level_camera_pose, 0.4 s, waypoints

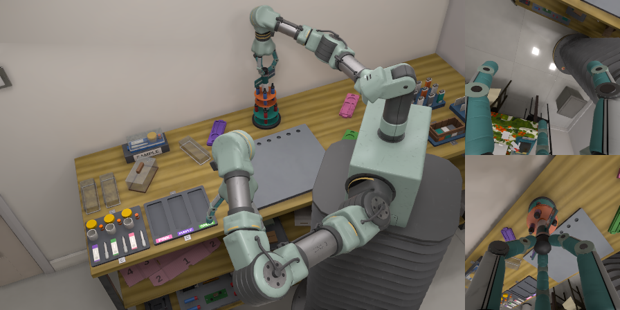R 36 1148 1546, 0 100 0, 58 0 -81, 24, tips 0 -20 147, 18 9 146, -17 10 146. L -57 966 699, 0 100 0, 36 0 93, 142, tips 0 82 147, 71 -41 147, -71 -41 147. Base. Camera 1429, -6 73 68, 100 8 0
R509787637500600500558500419024t500500500i500500500m500500500 L486741425500600500536500593142t500500500i500500500m500500500 B500500500

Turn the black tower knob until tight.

R509787637500600500468500405007t500514492i480492489m518489490
